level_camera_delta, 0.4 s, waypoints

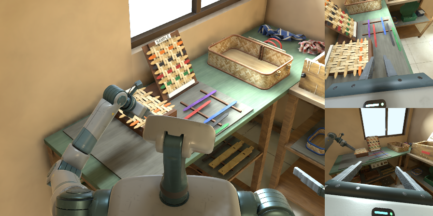R 479 922 905, -35 25 90, 93 20 31, 128. L -48 1027 1323, 50 73 48, 69 0 -72, 34. Base. Camera 2030, 0 60 80, 100 1 0

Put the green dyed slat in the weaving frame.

R500500500500500500500 L650563467499499501500 B500500500
